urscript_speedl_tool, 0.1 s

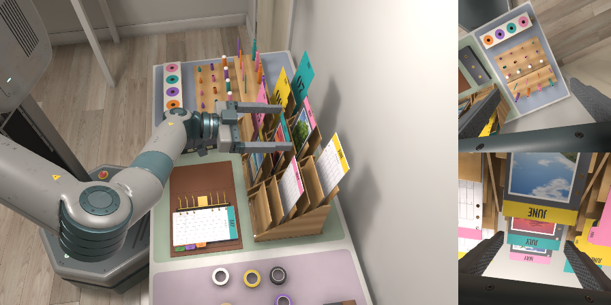R 100 690 552, 97 20 11, -11 0 99, 110. L -62 489 984, 0 100 0, 18 0 98, 128. Camera 909, -4 82 57, 100 5 0

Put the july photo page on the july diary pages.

speedl(in_tool([-0.001, -0.002, 0.003, 0.00, 0.00, 0.00]), a=5) # right
rq_move(35) # right
speedl(in_tool([0.000, 0.000, 0.000, 0.00, 0.00, 0.00]), a=5) # left
rq_move(0) # left
